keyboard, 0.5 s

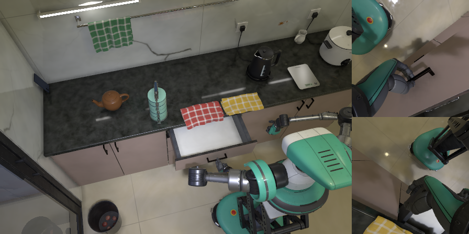R 621 1630 929, -20 62 76, 15 78 -60, 23, tips 15 28 125, 23 65 125, 6 66 125, -10 40 66, -21 39 60. L 272 1779 737, -24 23 94, -6 -97 22, 4, tips 15 -40 123, 21 -59 125, 8 -59 125, -10 -43 56, -22 -42 51. Base. Camera 2518, -1 85 52, 100 1 0

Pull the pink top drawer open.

L> d3 s12 x4 middle 0 -3 2
